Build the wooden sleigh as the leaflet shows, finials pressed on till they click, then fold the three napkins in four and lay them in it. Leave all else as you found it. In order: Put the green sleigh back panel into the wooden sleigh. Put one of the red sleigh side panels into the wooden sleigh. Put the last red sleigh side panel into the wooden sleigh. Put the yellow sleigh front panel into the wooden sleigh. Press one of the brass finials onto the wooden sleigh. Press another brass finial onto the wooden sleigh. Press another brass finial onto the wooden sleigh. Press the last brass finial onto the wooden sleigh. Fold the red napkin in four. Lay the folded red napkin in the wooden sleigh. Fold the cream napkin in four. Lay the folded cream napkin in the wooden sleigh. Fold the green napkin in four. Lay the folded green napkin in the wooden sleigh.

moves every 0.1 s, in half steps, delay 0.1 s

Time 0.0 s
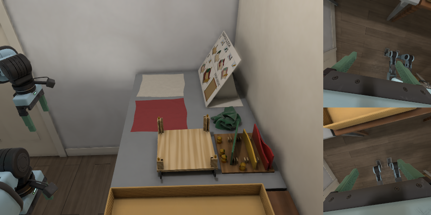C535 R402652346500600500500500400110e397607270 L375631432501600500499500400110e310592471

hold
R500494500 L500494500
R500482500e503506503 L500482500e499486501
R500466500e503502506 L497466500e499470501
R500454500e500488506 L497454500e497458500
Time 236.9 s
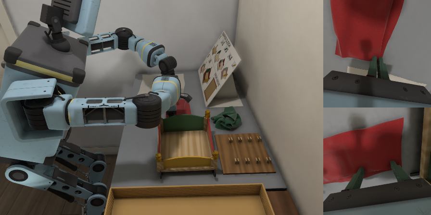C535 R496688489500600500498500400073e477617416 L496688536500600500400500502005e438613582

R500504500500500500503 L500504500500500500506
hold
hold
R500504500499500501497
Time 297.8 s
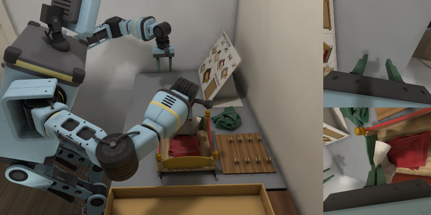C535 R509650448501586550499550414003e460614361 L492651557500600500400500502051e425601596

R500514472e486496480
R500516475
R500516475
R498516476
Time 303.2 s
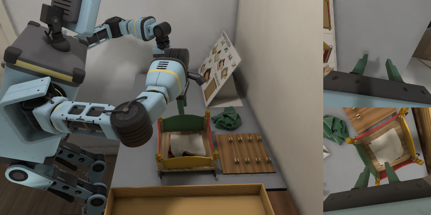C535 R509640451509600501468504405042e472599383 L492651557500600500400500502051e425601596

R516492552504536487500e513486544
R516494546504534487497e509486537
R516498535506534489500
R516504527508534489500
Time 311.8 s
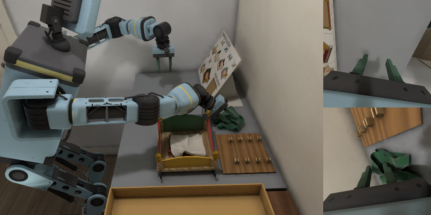C535 R567679476578562488439579510033e474624428 L492651557500600500400500502051e425601596

hold
hold
hold
R500500500500500500490
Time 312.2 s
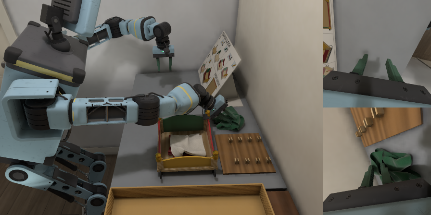C535 R567679476578562488439579510020e474624428 L492651557500600500400500502051e425601596

hold
hold
hold
R500500500500500500495
R500500500500500500495
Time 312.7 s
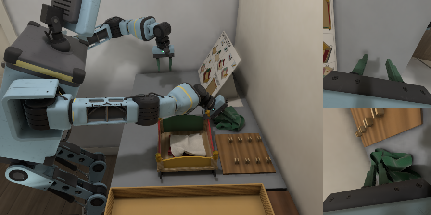C535 R567679476578562488439579510002e474624428 L492651557500600500400500502051e425601596

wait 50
R499492501
R494484503500500503500
R492474506501500504500
R490468507502500507500
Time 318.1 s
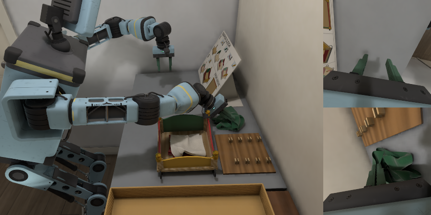C535 R567677476577563488438578510002e475622427 L492651557500600500400500502051e425601596

R486464509502502507500
R485462510500502508500
R480464512502500510500
R480464514502500510500
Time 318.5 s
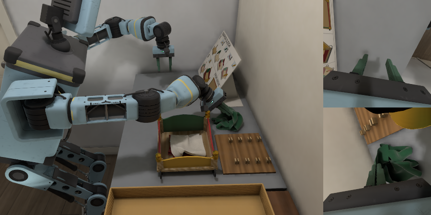C535 R564669478573567488434574511002e476616425 L492651557500600500400500502051e425601596

R478466514503500511500
R476466516503500511500
R478468514502500510500
R480470514502500510500
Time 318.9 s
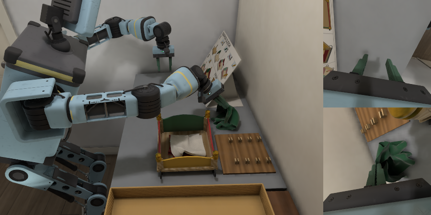C535 R559662481568573490428569512002e476612425 L492651557500600500400500502051e425601596

R483476512500500508500
R487484507500500506500
hold
hold
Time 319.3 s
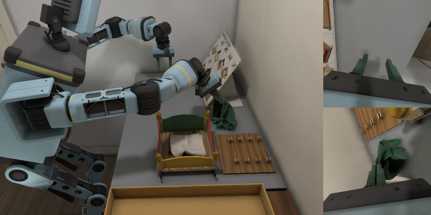C535 R555657483564576490425565512002e476609425 L492651557500600500400500502051e425601596

hold
R500500500
hold
hold
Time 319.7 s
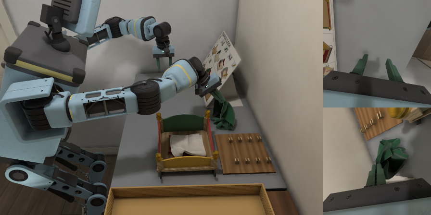C535 R555657483564576490425565512002e476609425 L492651557500600500400500502051e425601596

hold
hold
R496490504500500503500
R489480509500498506500
R480464514502498507500
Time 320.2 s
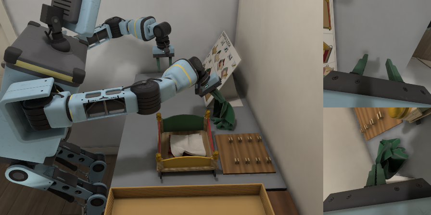C535 R555656484563577490424564512002e476608426 L492651557500600500400500502051e425601596

R475456517503496508500
R471448519502496510500
R469446517500496511500
R466444523500496511500
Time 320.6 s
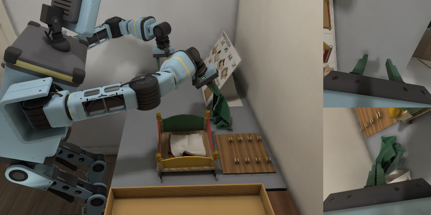C535 R549646487558581493420559511002e476602426 L492651557500600500400500502051e425601596

R465446522502496513500
R464446520502496513500
R461448520502496513500
R458450520500496511500
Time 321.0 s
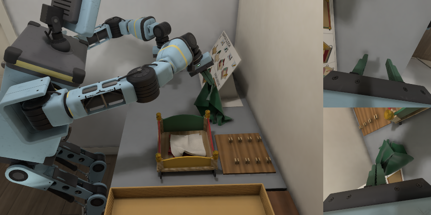C535 R541634492551586495415551508002e475596428 L492651557500600500400500502051e425601596

R455452520500496511500
R454452519502496513500
R455452518502496513500
R452454518500496511500
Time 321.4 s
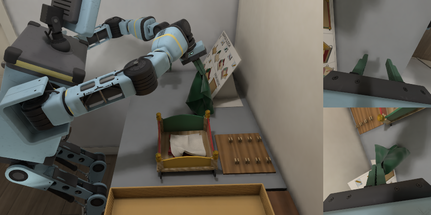C535 R532624496544590497410544506002e473590430 L492651557500600500400500502051e425601596

R451456519500496511500
R449460518502496513500
R448460516502498513500
R442464516500498511500
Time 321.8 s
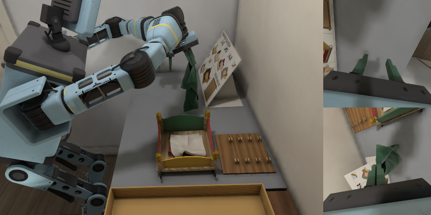C535 R521615500536593499407536503002e471585433 L492651557500600500400500502051e425601596

R438470515500498511500e490474502
R437476511499498510500e490468499
R436482508500498508500e491468492
R434486508500498508500e490468487
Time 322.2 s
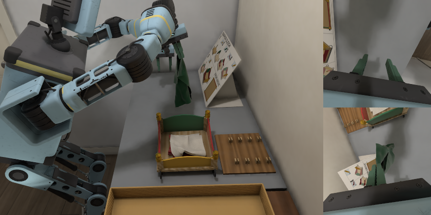C535 R508609502529596499404529502002e469579432 L492651557500600500400500502051e425601596

R432490507500500508500e490470490
R429492507500500508500
R431494505502500507500e493478493
R434492505502500507500e489472492
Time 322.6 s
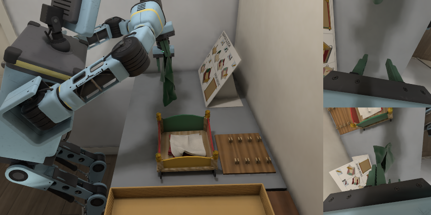C535 R493607504524597500403524502002e467573430 L492651557500600500400500502051e425601596

R432494504500500508500
R434494505499500507500
R438494507500500506500
R453496505500500506500
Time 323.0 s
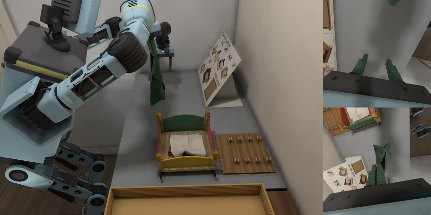C535 R478605505519598500402519502002e466570430 L492651557500600500400500502051e425601596

R467498502
R484498502
hold
R500500500
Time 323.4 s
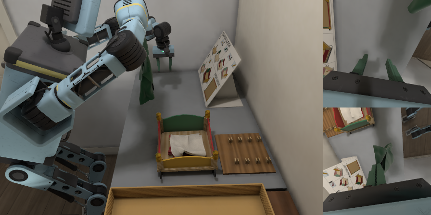C535 R473605505517598500402517502002e465569430 L492651557500600500400500502051e425601596

hold
hold
hold
hold
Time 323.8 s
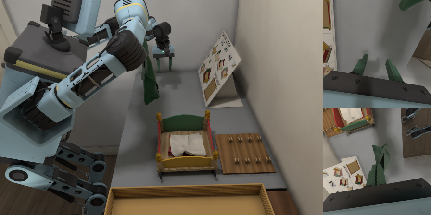C535 R472605505517598500402517502002e465569430 L492651557500600500400500502051e425601596

hold
hold
hold
hold
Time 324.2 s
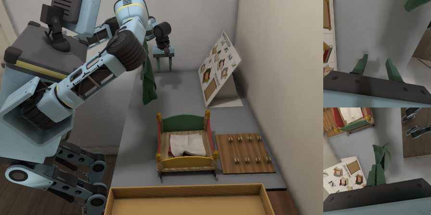C535 R473605505517598500402517502002e465569430 L492651557500600500400500502051e425601596

hold
hold
hold
hold
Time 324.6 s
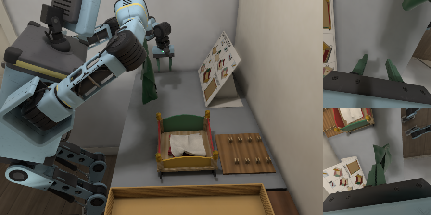C535 R473605505517598500402517502002e465569430 L492651557500600500400500502051e425601596

hold
hold
hold
hold
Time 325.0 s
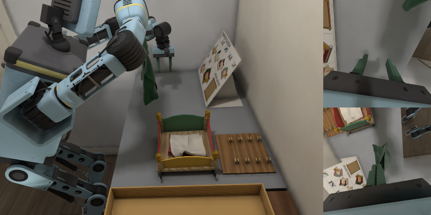C535 R473605505517598500402517502002e465569430 L492651557500600500400500502051e425601596

hold
hold
hold
hold
